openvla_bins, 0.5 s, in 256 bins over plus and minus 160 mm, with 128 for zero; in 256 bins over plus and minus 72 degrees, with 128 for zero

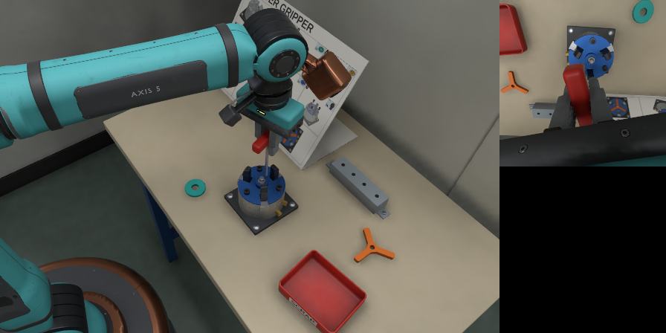R 34 -40 808, 0 61 79, -79 -49 37, 17. Camera 840, 0 -62 -79

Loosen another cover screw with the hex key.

117 129 128 128 191 209 1
